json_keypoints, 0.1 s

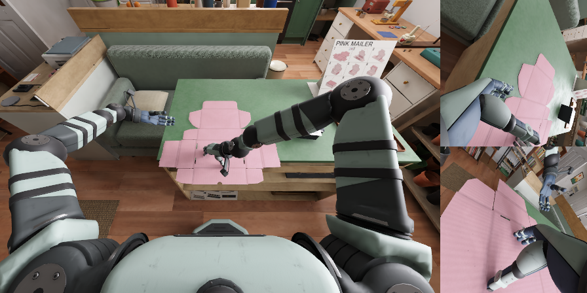R 427 27 863, 2 1 -100, 56 83 2, 81, tips 12 -11 103, 18 89 104, 3 90 105, -11 90 102. L 603 236 949, -4 -100 6, -44 7 90, 81, tips 13 11 103, 18 -89 104, 3 -89 105, -11 -90 102. Base. Head 0 57. Camera 124 1 1442, 54 0 -84, 0 -100 0
{"right": {"points": [424.1, 26.0, 983.0, 398.4, -14.2, 862.0, 454.8, 69.1, 864.2], "thumb": [12.5, -10.8, 103.1], "index": [18.0, 89.3, 104.2], "middle": [3.2, 89.7, 104.9], "ring": [-10.5, 89.9, 102.2]}, "left": {"points": [607.6, 355.2, 942.7, 580.9, 238.9, 994.4, 625.0, 232.1, 904.3], "thumb": [12.6, 10.6, 103.2], "index": [17.5, -89.0, 104.3], "middle": [3.2, -89.4, 104.9], "ring": [-10.5, -90.1, 102.1]}, "base": [0.0, 0.0, 0.000], "head": [-0.002, 0.999]}

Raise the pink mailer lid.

{"right": {"points": [417.8, 25.8, 979.1, 398.4, -15.5, 857.3, 454.6, 67.8, 861.6], "thumb": [12.5, -10.3, 103.3], "index": [17.9, 89.3, 104.4], "middle": [4.1, 89.7, 105.5]}, "left": {"points": [604.7, 355.8, 924.6, 599.3, 249.6, 999.7, 635.4, 230.5, 907.8], "thumb": [12.6, 10.3, 103.3], "index": [17.7, -89.0, 104.3], "middle": [3.2, -89.5, 104.8]}, "base": [0.0, 0.1, 0.000]}
